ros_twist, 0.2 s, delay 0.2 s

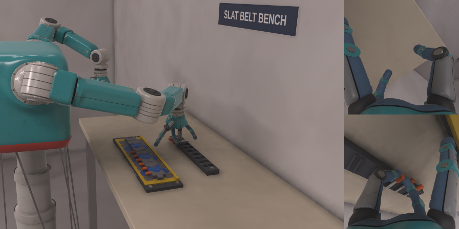R 545 -12 36, 7 17 -98, -1 99 17, 7, tips 0 -11 123, 83 0 118, 0 10 122, -82 0 118. L 325 399 106, 1 0 -100, -100 -1 -1, 62, tips 0 37 123, 97 0 108, 0 -38 123, -96 0 108. Base. Camera 8 -1377 586, 34 90 -29, 94 -35 3

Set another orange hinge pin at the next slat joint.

right_twist: {linear: {x: -0.187, y: 0.001, z: 0.040}, angular: {x: -0.11, y: 0.01, z: 0.00}}
right_gripper: {position: 0.000}
right_thumb: {thumb_x: 0.000, thumb_y: 0.000, thumb_z: 0.000}
right_index: {index_x: 0.001, index_y: 0.000, index_z: -0.004}
right_middle: {middle_x: 0.000, middle_y: 0.000, middle_z: 0.000}
right_ring: {ring_x: 0.005, ring_y: 0.000, ring_z: 0.001}
left_twist: {linear: {x: 0.000, y: 0.000, z: 0.000}, angular: {x: 0.00, y: 0.00, z: 0.00}}
left_gripper: {position: 0.062}
left_thumb: {thumb_x: 0.000, thumb_y: 0.000, thumb_z: 0.000}
left_index: {index_x: 0.000, index_y: 0.000, index_z: 0.000}
left_middle: {middle_x: 0.000, middle_y: 0.000, middle_z: 0.000}
left_ring: {ring_x: 0.000, ring_y: 0.000, ring_z: 0.000}
cmd_vel: {linear: {x: 0.000, y: 0.000}, angular: {z: 0.00}}
